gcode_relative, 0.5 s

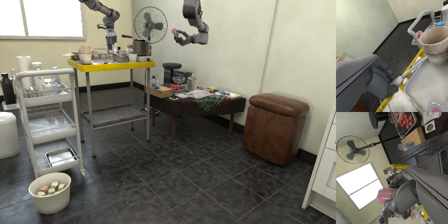R 440 2 986, -10 85 51, 42 50 -76, 31, tips 15 24 124, 23 70 125, 5 71 125, -12 43 55, -28 40 51. L 160 418 870, 3 -3 -100, 75 67 0, 10, tips 15 -32 124, 21 -57 124, 5 -57 124, -12 -43 56, -28 -40 51. Base. Camera -1210 -704 1009, 85 39 -34, 43 -90 4

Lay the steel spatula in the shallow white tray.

T1 G91 G1 X0.0 Y0.0 Z0.0 A0.0 B0.0 C0.0 S16.8
T1 M100 (thumb) -1.2 0.5 -0.1
T2 G91 G1 X-1.3 Y15.7 Z-32.4 A0.0 B0.0 C0.0 S0.0
